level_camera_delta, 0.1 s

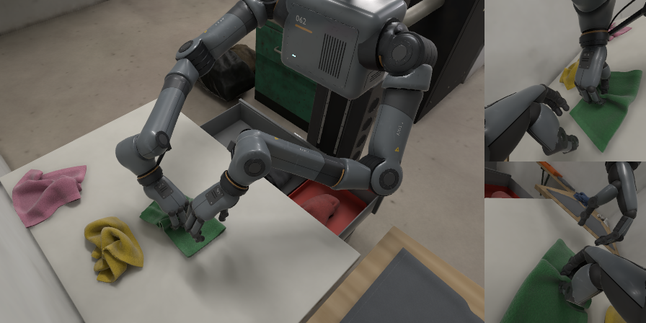R -175 808 531, 1 100 -1, 73 -1 -68, 4, tips 18 42 121, 25 63 124, 6 62 124, -14 58 121. L -82 728 461, -1 100 0, 89 1 45, 50, tips 17 -14 123, 27 -80 125, 6 -80 124, -16 -80 121. Base. Camera 953, 0 74 67, 100 0 0

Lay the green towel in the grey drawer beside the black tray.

R499502501500500500496t503522489i499482494m500490497r500498500 L500500500500500500501t500500500i500500500m500500500r500500500 B500500500
